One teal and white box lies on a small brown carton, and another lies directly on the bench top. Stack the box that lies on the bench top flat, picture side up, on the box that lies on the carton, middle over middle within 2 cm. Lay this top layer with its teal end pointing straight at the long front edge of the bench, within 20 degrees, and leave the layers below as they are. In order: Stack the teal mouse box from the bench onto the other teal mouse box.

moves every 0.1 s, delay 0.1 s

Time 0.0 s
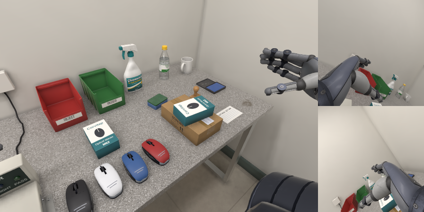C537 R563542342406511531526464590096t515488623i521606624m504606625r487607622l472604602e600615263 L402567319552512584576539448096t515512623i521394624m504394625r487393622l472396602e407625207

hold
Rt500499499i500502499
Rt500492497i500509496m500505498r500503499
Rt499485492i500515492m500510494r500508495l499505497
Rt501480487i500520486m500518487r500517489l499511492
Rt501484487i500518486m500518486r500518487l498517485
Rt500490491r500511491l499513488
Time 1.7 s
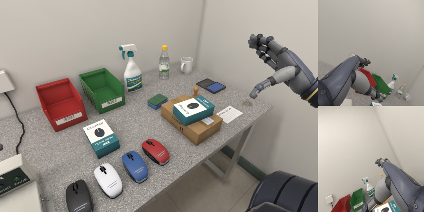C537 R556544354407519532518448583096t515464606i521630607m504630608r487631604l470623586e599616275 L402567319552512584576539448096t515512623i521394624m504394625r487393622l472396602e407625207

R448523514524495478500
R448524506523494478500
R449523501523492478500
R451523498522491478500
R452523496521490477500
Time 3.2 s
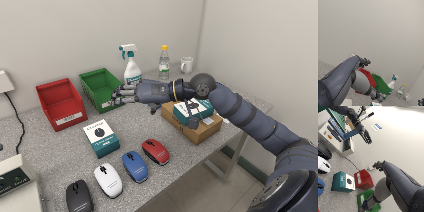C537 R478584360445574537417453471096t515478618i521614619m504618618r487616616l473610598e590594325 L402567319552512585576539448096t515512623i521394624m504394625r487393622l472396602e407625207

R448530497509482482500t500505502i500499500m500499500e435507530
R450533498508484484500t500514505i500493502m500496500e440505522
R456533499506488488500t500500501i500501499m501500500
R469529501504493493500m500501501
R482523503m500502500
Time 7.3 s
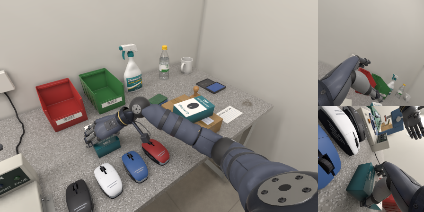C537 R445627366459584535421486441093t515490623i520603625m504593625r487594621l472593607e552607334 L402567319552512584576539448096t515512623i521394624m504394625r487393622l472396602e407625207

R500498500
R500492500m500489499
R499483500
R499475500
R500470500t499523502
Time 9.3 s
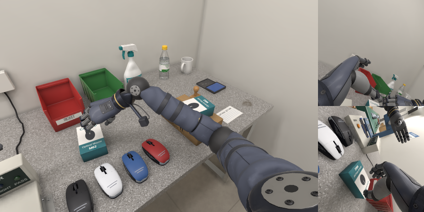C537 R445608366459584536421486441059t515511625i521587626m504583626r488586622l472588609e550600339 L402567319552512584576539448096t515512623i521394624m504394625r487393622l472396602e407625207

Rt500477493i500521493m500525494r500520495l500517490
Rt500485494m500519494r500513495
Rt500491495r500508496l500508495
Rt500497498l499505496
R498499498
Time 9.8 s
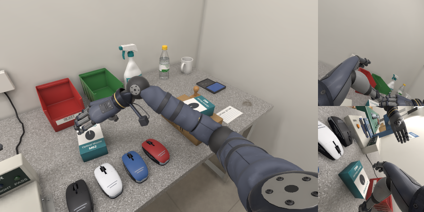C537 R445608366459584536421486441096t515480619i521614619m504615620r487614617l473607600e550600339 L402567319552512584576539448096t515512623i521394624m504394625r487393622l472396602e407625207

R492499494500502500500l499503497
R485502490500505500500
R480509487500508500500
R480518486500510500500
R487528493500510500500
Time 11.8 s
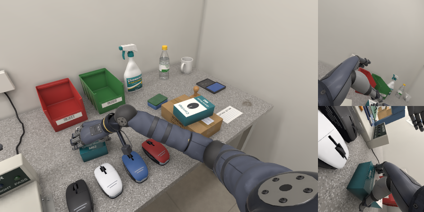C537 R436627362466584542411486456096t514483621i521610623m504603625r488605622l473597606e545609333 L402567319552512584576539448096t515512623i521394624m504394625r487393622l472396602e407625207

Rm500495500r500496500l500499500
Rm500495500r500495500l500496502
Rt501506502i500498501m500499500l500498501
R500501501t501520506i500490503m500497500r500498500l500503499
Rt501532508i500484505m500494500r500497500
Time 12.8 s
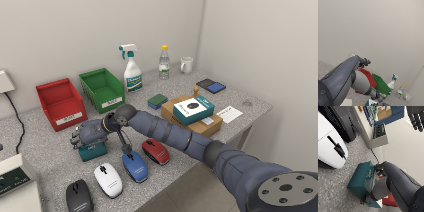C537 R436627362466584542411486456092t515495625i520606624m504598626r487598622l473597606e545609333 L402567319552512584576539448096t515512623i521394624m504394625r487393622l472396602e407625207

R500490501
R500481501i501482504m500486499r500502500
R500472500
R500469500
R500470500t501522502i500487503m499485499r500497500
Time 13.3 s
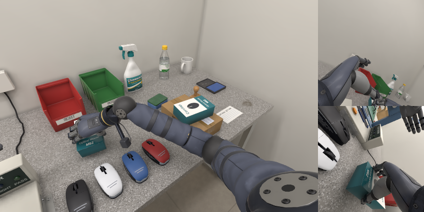C537 R436618362466584542411486457090t513496625i521602625m505599626r488595622l473597606e544606335 L402567319552512584576539448096t515512623i521394624m504394625r487393622l472396602e407625207

R500476500r500498500
R500484500i500486503r500501500
R500492500r500504500
hold
Rt502522503r500497500
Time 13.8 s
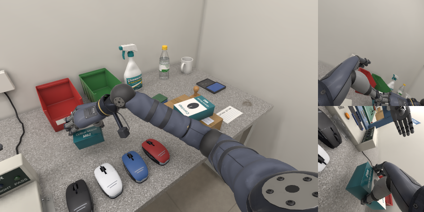C537 R436609362467584542411486457089t513495625i520601625m504598626r487597622l473597606e542602338 L402567319552512584576539448096t515512623i521394624m504394625r487393622l472396602e407625207

hold
R503499500
R511497502m499486500r500502500
R522493506499499500500i501487503r500504500
R536489510498498500500
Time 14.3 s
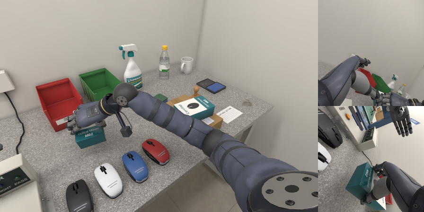C537 R439608363466584542411486456090t514495625i520602625m504598626r487596622l473597606e544602338 L402567319552512584576539448096t515512623i521394624m504394625r487393622l472396602e407625207

R547486512498497500500t500521503i501487503m500487500r501496500
R555484514497496500500r500496500
R558482515497495500500
R559482516496495500500i500486503m500485499r500503500
R559482516496495499500
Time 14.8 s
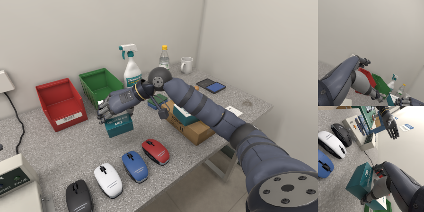C537 R465600370463586536414484451091t514495625i521603625m504598626r487595622l473597606e565596338 L402567319552512584576539448096t515512623i521394624m504394625r487393622l472396602e407625207

R559483516496495499500r500501500
R559483516496495500500t500520502r500496500
R560484516496495500500
R560485517496495499500r500498500
R560487517496495499500t500521503r500503500
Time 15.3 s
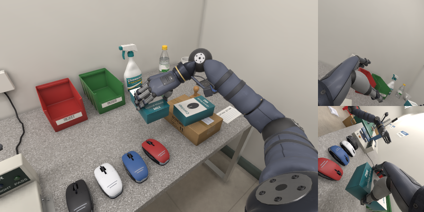C537 R497591378460588527419480445089t514494625i521601626m504596626r487595622l473597606e585586334 L402567319552512584576539448096t515512623i521394624m504394625r487393622l472396602e407625207

R560489516496495500500
R561493516497496500500i500489503m500488500r500501500
R561497516498496499500r500496500
R558503515498498499500
R550509513r500499500
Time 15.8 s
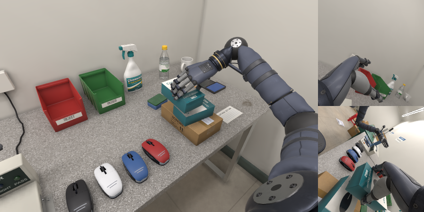C537 R525586385458589520423478440090t514495625i521602625m504597627r487596622l473597606e595578330 L402567319552512584576539448096t515512623i521394624m504394625r487393622l472396602e407625207

R532518508m500486499r500504500
R515522503
R504520501r501500500
R501514501m500487500r501496501
R500507500
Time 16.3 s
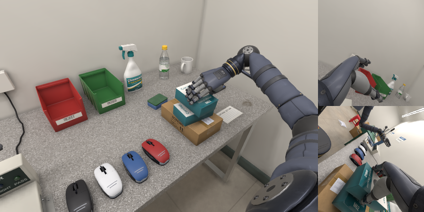C537 R540595389459589518424477440090t514494625i521602625m504597627r488597622l473597606e598578327 L402567319552512584576539448096t515512623i521394624m504394625r487393622l472396602e407625207

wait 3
Rt501513502i501492502m500491499r500499500
Rt500503501i500498501m500498500r500499500l500501500
Rt500499500i500501500m500501500r500501500
Rt500498499i500502499m500502500r500503500l500502499
R500502500t500499500i500502499m500503501r500503500l500503499
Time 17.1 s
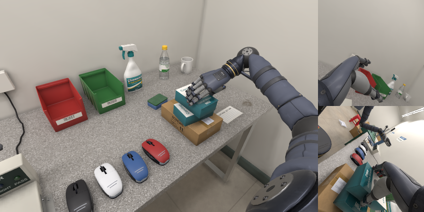C537 R540596389459589518423477440095t513492624i520604625m504599627r488596622l473597606e598578327 L402567319552512584576539448096t515512623i521394624m504394625r487393622l472396602e407625207

Rt501496499i501504498m500506499r500508500l500505497
Rt502492497i501506497m500508497r500512498l501505497
Rt502492497i502507496m500507497l500505497
R500502500500499500500t501496498i502508495r500506498l499505497
R500501500i502509494m500502499
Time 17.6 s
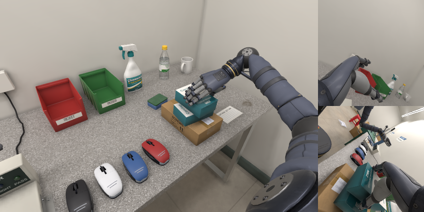C537 R540596389459589518423477440096t515485622i520607624m504608625r488608621l474601604e598579326 L402567319552512584576539448096t515512623i521394624m504394625r487393622l472396602e407625207

Rt500501500i501504497l499504498
Rt502501500i500498501l498508495
R500498500t501494497i500501500m500506496r500505496l500507495
R501493499t499494497
R503486498r500504497l500504497
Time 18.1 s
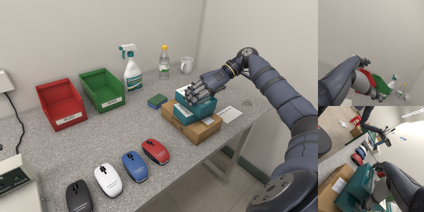C537 R540596389459589518424477439096t516481619i522613620m504613622r488613618l473607600e598579327 L402567319552512584576539448096t515512623i521394624m504394625r487393622l472396602e407625207

R506477497t499499499
R510470496e506484499
R515464494l499503497e509479497
R519463491l499503497
R521465490
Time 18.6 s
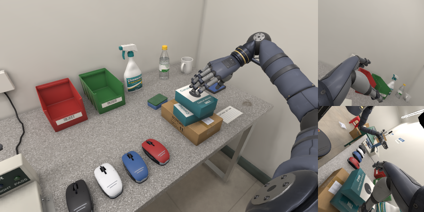C537 R546581386459589518424477439096t515479618i522615619m504615620r488615616l473609599e600572326 L402567319552512584576539448096t515512623i521394624m504394625r487393622l472396602e407625207

R520470491
R516478493
R510486495
R505494498
hold
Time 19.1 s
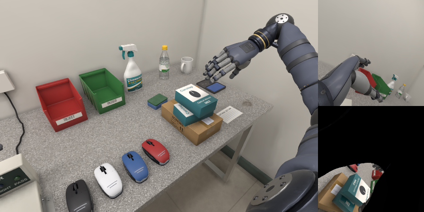C537 R554569383459589518424477439096t515479618i522615619m504615620r488616616l473609599e603566325 L402567319552512584576539448096t515512623i521394624m504394625r487393622l472396602e407625207

hold
hold
hold
hold
hold
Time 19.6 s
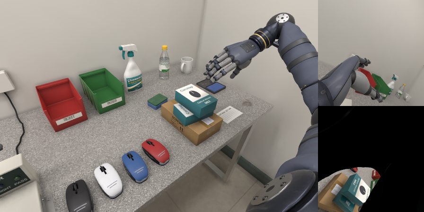C537 R554569383459589518424477439096t515479618i522615619m504615620r488616616l473609599e603566325 L402567319552512584576539448096t515512623i521394624m504394625r487393622l472396602e407625207

hold
hold
hold
hold
hold
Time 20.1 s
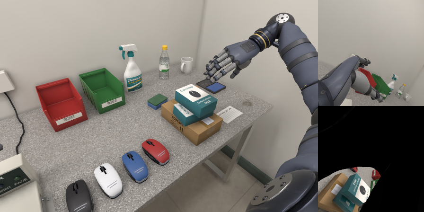C537 R554569383459589518424477439096t515479618i522615619m504615620r488616616l473609599e603566325 L402567319552512584576539448096t515512623i521394624m504394625r487393622l472396602e407625207

done
